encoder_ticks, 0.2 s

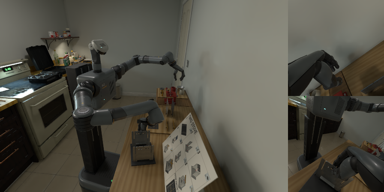R joints 60 70 -57 103 128 -91 -71, 453 -198 120, -22 -7 -97, -49 87 5, 0, tips 17 39 123, 24 52 124, 6 51 124, -13 49 120. L joints 81 92 -66 104 80 -68 47, 633 373 320, 2 -2 -100, -98 -19 -2, 28, tips 17 -24 123, 25 -69 125, 6 -69 125, -15 -70 121. Torso joints 667. Camera 667 -893 710, -25 87 -42, 96 28 2
2729,2846,1401,3217,3509,1018,1242,0,17,39,123,24,52,124,6,51,124,-13,49,120,2964,3093,1294,3234,2960,1276,2587,28,17,-24,123,25,-69,125,6,-69,125,-15,-70,121,667

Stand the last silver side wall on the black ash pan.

2733,2841,1399,3217,3503,1016,1250,0,22,67,109,23,35,116,6,43,119,-13,46,119,2964,3093,1294,3234,2960,1276,2587,28,17,-24,123,26,-69,125,6,-69,125,-15,-70,121,667
